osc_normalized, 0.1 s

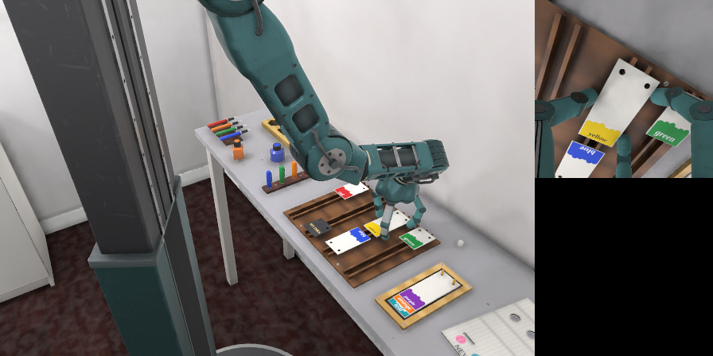R 405 209 18, -1 0 -100, 49 -87 -1, 72, tips 0 -44 153, 38 22 153, -38 22 153. Base. Camera 151 -603 752, -5 81 -58, 100 2 -5

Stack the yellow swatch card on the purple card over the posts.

[-0.001, -0.003, 0.003, 0.000, 0.000, 0.000, 0.08, 0.000, 0.000, 0.000, 0.000, 0.000, 0.000, 0.000, 0.000, 0.000, 0.000, 0.000, 0.000]
